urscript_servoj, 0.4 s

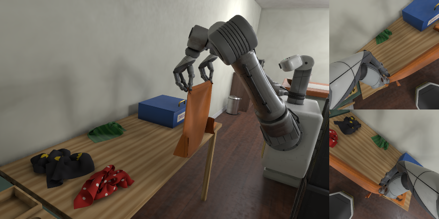R joints 111 64 -66 95 -74 103 -122, 491 -137 1218, -35 0 -94, 94 1 -35, 0, tips 17 41 134, 25 55 135, 6 53 136, -11 51 132. L joints 144 69 -104 118 123 -79 69, 489 150 1218, -34 0 -94, -94 -1 34, 0, tips 17 -41 135, 26 -57 136, 5 -55 136, -11 -52 132. Torso joints 629. Base. Camera 85 1065 1426, 47 -83 -31, -86 -51 7
servoj([1.9358, 1.1171, -1.1526, 1.6600, -1.2902, 1.7951, -2.1275]) # right
rq_move(255) # right
set_thumb([0.017, 0.041, 0.134]) # right
set_index([0.025, 0.055, 0.135]) # right
set_middle([0.006, 0.053, 0.136]) # right
set_ring([-0.011, 0.051, 0.132]) # right
servoj([2.5139, 1.2068, -1.8144, 2.0578, 2.1520, -1.3731, 1.2070]) # left
rq_move(255) # left
set_thumb([0.017, -0.041, 0.135]) # left
set_index([0.026, -0.057, 0.136]) # left
set_middle([0.005, -0.055, 0.136]) # left
set_ring([-0.011, -0.052, 0.132]) # left
set_torso([0.629])
set_base([0.000, 0.000, 0.0000])

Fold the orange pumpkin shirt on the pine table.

set_thumb([0.023, 0.084, 0.110]) # right
set_index([0.019, 0.031, 0.123]) # right
set_middle([0.005, 0.038, 0.127]) # right
set_thumb([0.023, -0.086, 0.110]) # left
set_index([0.019, -0.031, 0.123]) # left
set_middle([0.006, -0.039, 0.127]) # left
set_base([0.000, 0.000, 0.0001])
